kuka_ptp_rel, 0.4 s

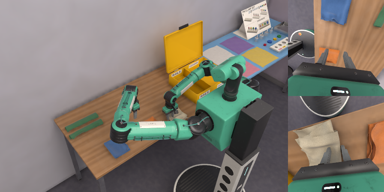R joints 79 10 -102 102 77 -82 98, 457 48 14, 0 -6 -100, 8 100 -6, 34. L joints 117 65 -118 115 98 -81 -44, 511 348 194, 1 -1 -100, 100 -2 1, 50. Torso joints 619. Base. Camera -554 1061 1519, 59 -45 -67, -62 -79 -1

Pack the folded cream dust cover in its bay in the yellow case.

R: PTP_REL {A1 0.06, A2 0.47, A3 -0.14, A4 0.57, A5 -0.25, A6 -0.11, A7 0.17}
R: GRIP(19.5)
